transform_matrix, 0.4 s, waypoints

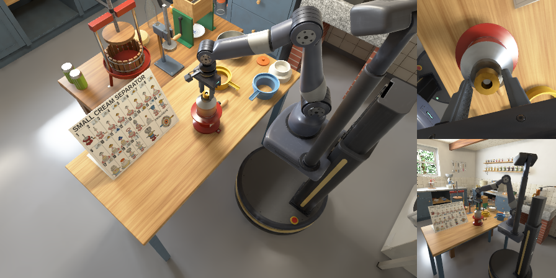R 441 242 226, 0 1 -100, 100 -2 0, 44. Base. Camera -66 838 1155, 33 -39 -86, -76 -65 1
matrix: 0.024 1.000 0.001 0.441 1.000 -0.024 0.012 0.242 0.012 0.001 -1.000 0.226; gripper: 0.044
base: 0.000 0.000 0.000

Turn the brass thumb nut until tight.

matrix: -0.773 0.634 0.003 0.441 0.634 0.773 0.010 0.242 0.004 0.010 -1.000 0.226
